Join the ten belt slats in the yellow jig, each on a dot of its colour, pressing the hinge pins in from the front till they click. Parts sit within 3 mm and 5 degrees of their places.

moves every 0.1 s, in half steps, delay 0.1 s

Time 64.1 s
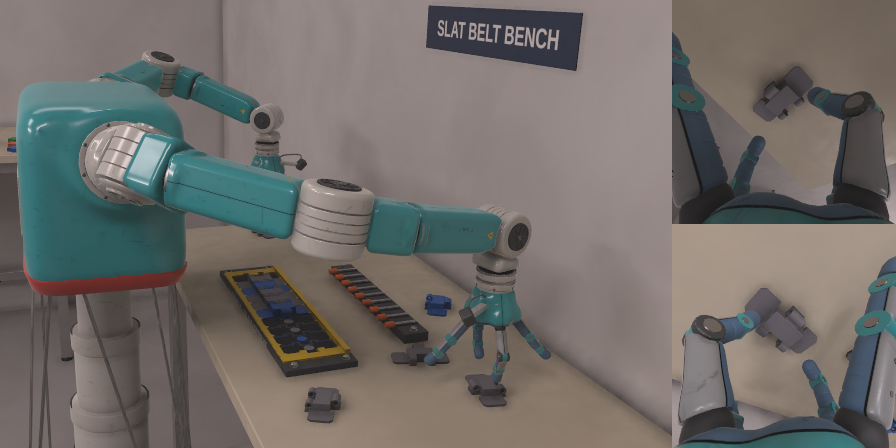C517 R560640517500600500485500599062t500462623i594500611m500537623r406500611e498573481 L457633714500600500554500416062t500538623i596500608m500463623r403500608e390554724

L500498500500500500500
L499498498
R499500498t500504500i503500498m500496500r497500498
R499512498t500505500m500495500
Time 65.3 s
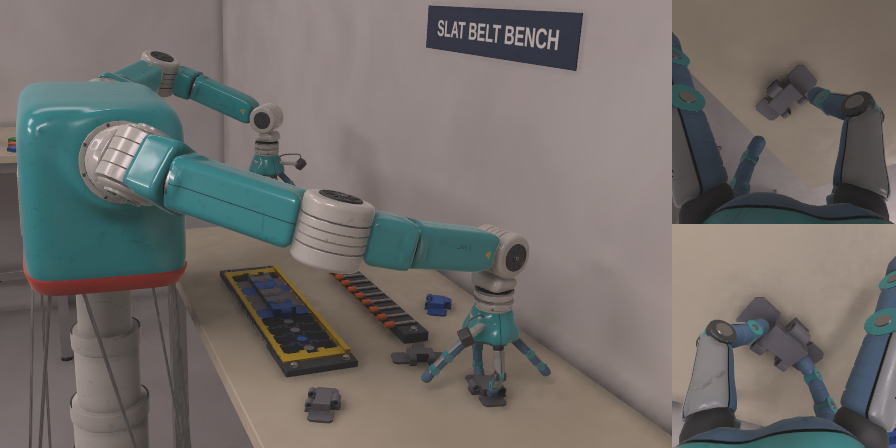C517 R560648517500600500485500599041t500473623i596500609m500527623r404500609e499577483 L457633714500600500554500416062t500538623i596500608m500463623r403500608e390554724

Rt500520490i495500504m500471484r505500504
Rt500527485m500462476
Ri495500504m500464477r505500504
R499486498i495500504m500464477r505500504
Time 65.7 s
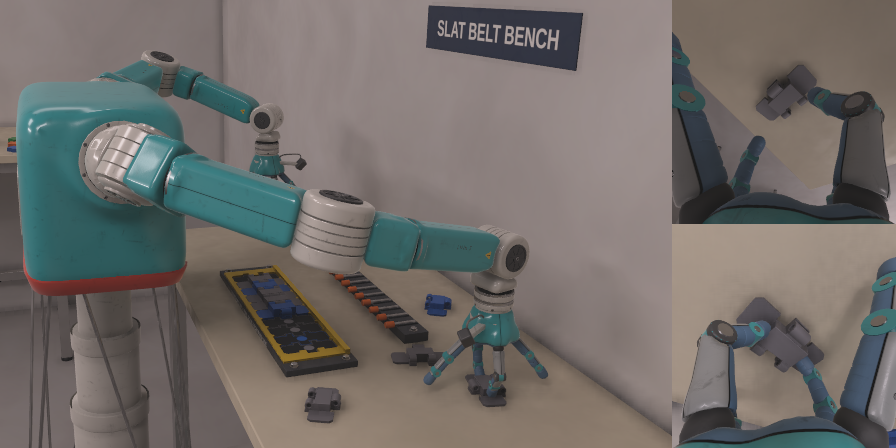C517 R560648517500600500485500599037t500475622i592500612m500525622r408500612e499577483 L457633714500600500554500416062t500538623i596500608m500463623r403500608e390554724

R496472501500498500500i495500504r505500504
R484454509500492500500i494500504r506500504
R468444518500484500500i494500504r506500504e493466479
R444448534500470500500e487464471
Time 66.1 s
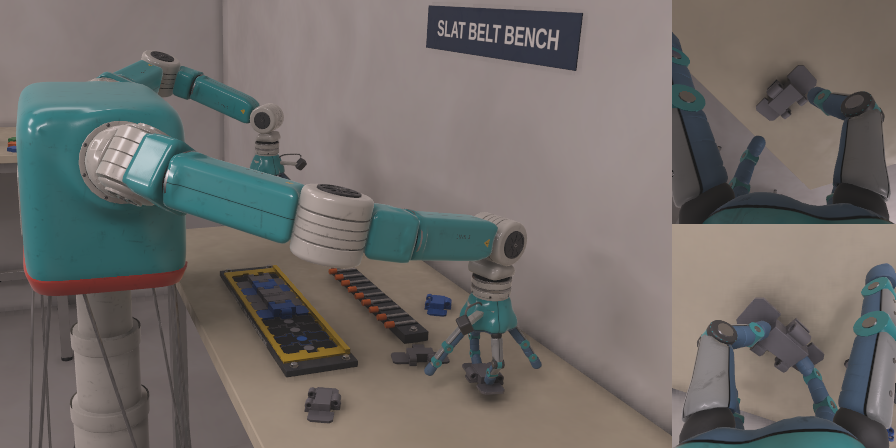C517 R558642518500600500481500598037t500475622i586500617m500526622r414500617e498575481 L457633714500600500554500416062t500538623i596500608m500463623r403500608e390554724

R422464547500458500500i495500503r505500503e484470469
R410482553500448500500
R408490556500442500500
R409496558500438500500
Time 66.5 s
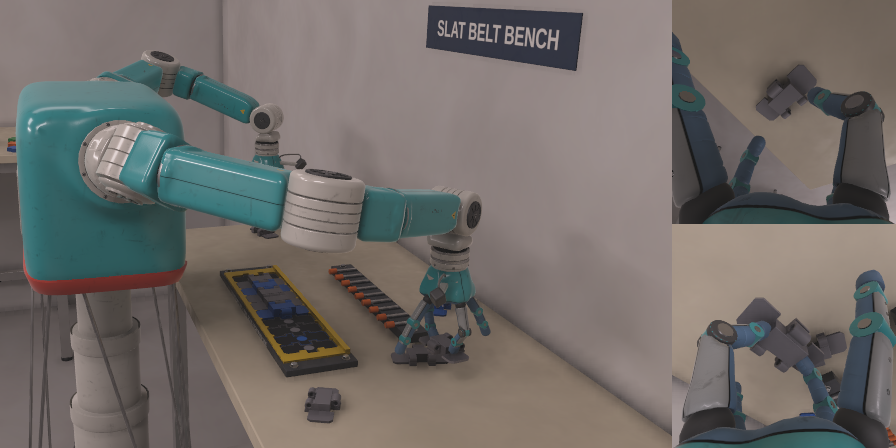C517 R542636528500600500450501587037t500475622i581500620m500526622r419500620e495568475 L457633714500600500554500416062t500538623i596500608m500463623r403500608e390554724

R409496558500436500500
R408498556501436502500
R410498555501436502500
R412498554500436500500
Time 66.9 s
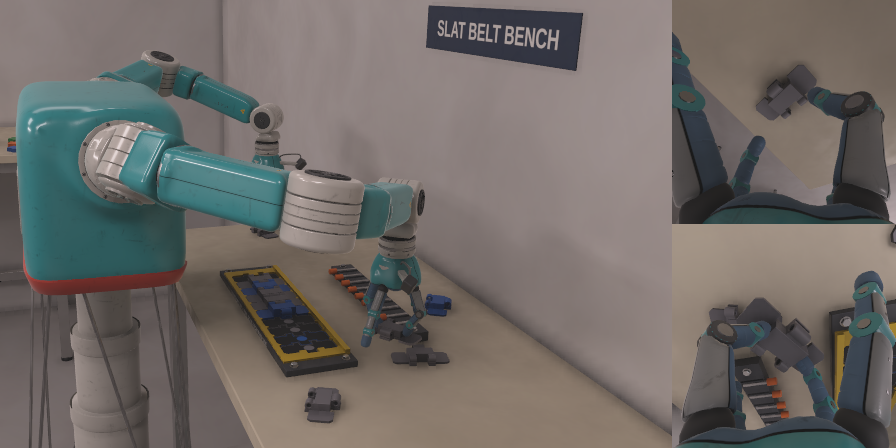C517 R523636541500600500416500554037t500475622i580500620m500526622r420500620e495568475 L457633714500600500554500416062t500538623i596500608m500463623r403500608e390554724

R412496554500436500500
R410496555500436500500
R408498556500438500500
R406498556501442502500
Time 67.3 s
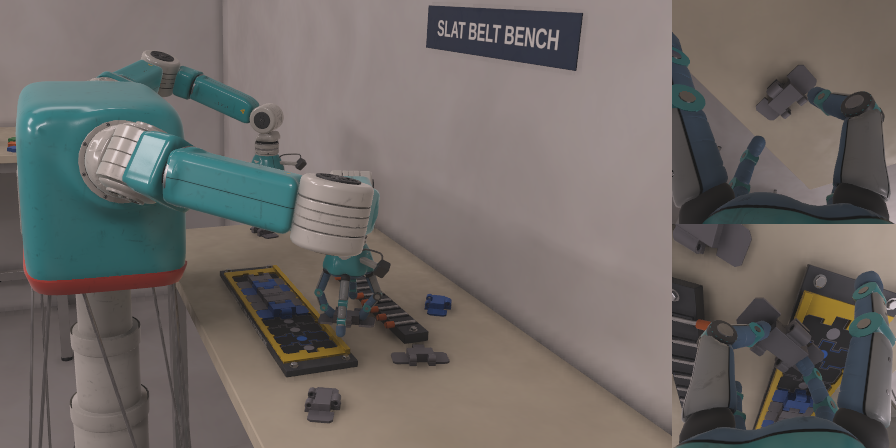C517 R504636553500600500400500509037t500475622i580500620m500526622r420500620e498571480 L457633714500600500554500416062t500538623i596500608m500463623r403500608e390554724

R409498558501446502500
R417504551500456500500
R431510542500466500500
R454514527500478500500
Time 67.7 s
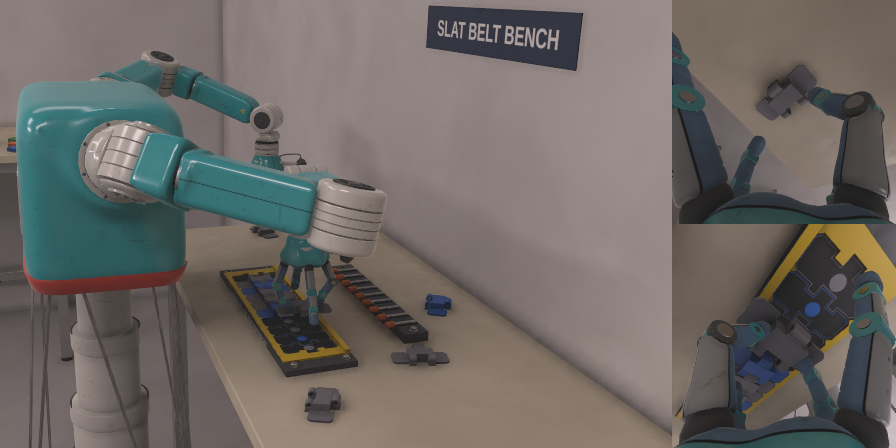C517 R486637564500600500404500473037t500475622i580500620m500526622r420500620e503576493 L457633714500600500554500416062t500538623i596500608m500463623r403500608e390554724

R477516513500488500500
R490512503
hold
hold
